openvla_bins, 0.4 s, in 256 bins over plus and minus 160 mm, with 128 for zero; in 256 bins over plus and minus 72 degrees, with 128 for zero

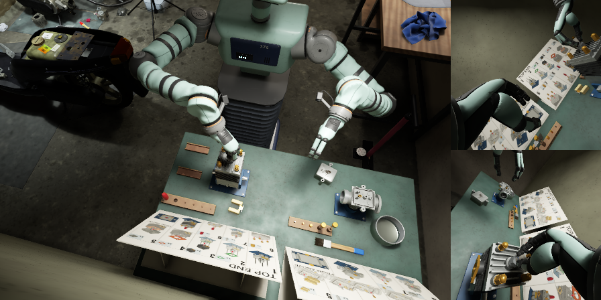R 14 12 835, 1 46 89, 66 67 -35, 0, tips 12 31 104, 20 46 105, 4 42 104. L 271 4 814, -22 75 63, 46 -49 74, 37, tips 12 -14 105, 17 -64 105, 4 -64 106. Base. Camera 969, -1 -46 -89

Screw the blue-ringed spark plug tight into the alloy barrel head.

128 128 128 129 167 203 0 129 129 128 128 127 128 128 128 128 128 128 128 128 128 128 117 128 128 128 128 128 128 128 128 128 128 128 128
